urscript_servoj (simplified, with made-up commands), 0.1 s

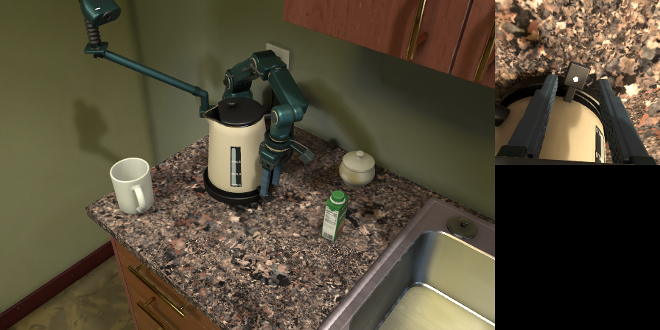R joints -19 47 61 -3 78 151, 346 64 1102, -9 -9 -99, 75 -66 -1, 43. Camera 1239 -52 1898, -78 5 -63, 7 100 0
servoj([-0.3338, 0.8222, 1.0642, -0.0559, 1.3661, 2.6414])
rq_move(119)

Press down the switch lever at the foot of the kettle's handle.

servoj([-0.3357, 0.8832, 0.8239, -0.0402, 1.5144, 2.6329])
rq_move(6)
